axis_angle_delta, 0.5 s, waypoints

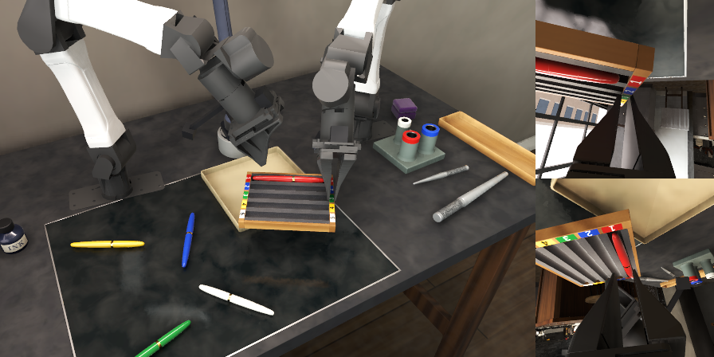R 234 -25 136, 25 54 -80, -90 43 1, 19. L 335 77 95, 60 -29 -74, 42 91 -1, 9. Camera 876 -250 645, -72 27 -64, 35 94 -1

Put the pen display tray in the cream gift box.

right position: -0.4 -1.0 0.7; rotation: -0.62 0.78 -0.08 0.5; gripper: 3.0
left position: 0.0 0.0 0.0; rotation: 0.28 -0.04 0.96 0.1; gripper: 0.0
